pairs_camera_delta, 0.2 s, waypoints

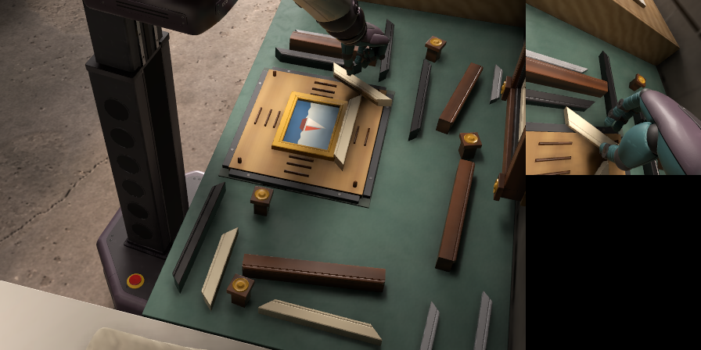R 198 -233 1475, 0 65 76, 68 -56 48, 23, tips 15 28 125, 24 66 126, 6 66 126, -10 40 64, -21 39 58. Base. Camera 1043, 0 -66 -75

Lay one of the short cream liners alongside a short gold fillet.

position x=+10 y=+15 z=+20 rotation rx=+0.3 ry=+3.2 rz=+2.9 grip=+11 thumb thumb_x=+0 thumb_y=-6 thumb_z=+0 index index_x=+0 index_y=+6 index_z=-1 middle middle_x=+0 middle_y=+5 middle_z=+0 ring ring_x=+0 ring_y=+0 ring_z=+1 little little_x=+0 little_y=+0 little_z=+1 | base forward=+0 left=+0 turn_left=+0.0
